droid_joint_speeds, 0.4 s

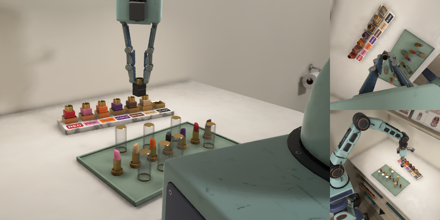R joints -11 39 -17 91 11 48 20, 592 -16 154, 7 -4 -100, -48 -88 0, 20. Torso joints 403. Camera -92 263 328, 84 -43 -34, -44 -90 4

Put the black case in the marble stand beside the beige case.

[0.32, 0.55, -0.02, -0.93, 0.10, 0.39, 0.00, 0.88, 0.000]
